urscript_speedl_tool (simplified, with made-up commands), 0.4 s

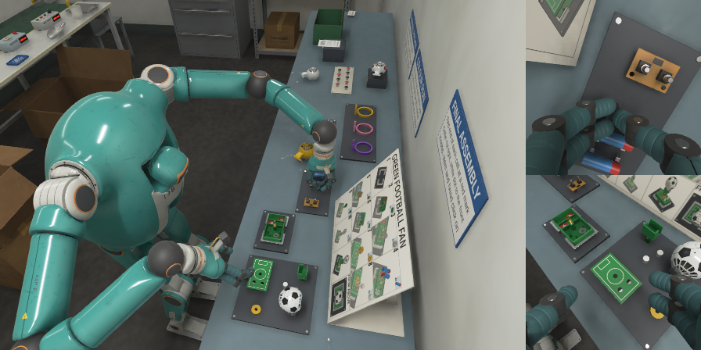R -109 783 455, 51 77 39, 60 1 -80, 68, tips 0 -43 146, 12 42 146, -12 42 146. L 147 889 801, 1 100 0, -99 1 -13, 0, tips 0 8 145, 12 -6 146, -12 -6 146. Base. Camera 936, -4 72 70, 100 6 0

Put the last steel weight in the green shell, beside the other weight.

right: speedl(in_tool([0.000, 0.000, 0.000, 0.00, 0.00, 0.00]), a=5)
right: rq_move(117)
right: set_thumb([0.000, 0.000, 0.000])
right: set_index([0.000, 0.000, 0.000])
right: set_middle([0.000, 0.000, 0.000])
left: speedl(in_tool([0.065, 0.081, -0.192, 0.00, 0.00, 0.00]), a=5)
left: rq_move(255)
left: set_thumb([0.000, 0.000, 0.000])
left: set_index([0.000, 0.000, 0.000])
left: set_middle([0.000, 0.000, 0.000])
set_base([0.000, 0.000, 0.000])
